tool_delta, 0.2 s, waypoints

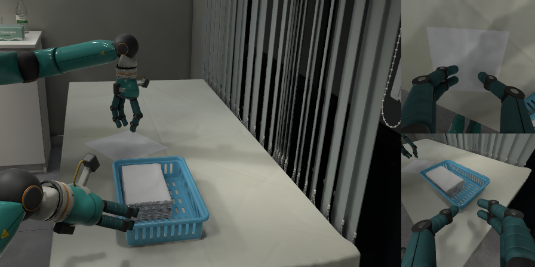R -131 438 689, 44 54 72, 85 0 -52, 33, tips 0 -26 145, 12 24 146, -12 24 146. L -199 495 1261, 0 100 0, 71 0 -70, 36, tips 0 27 145, 12 -26 146, -12 -26 147. Camera 1315, 2 38 93, 100 -4 0

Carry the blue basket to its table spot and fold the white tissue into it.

R500500500500500500501t500500500i500500500m500500500 L501499506500500500501t500500500i500501500m500500500
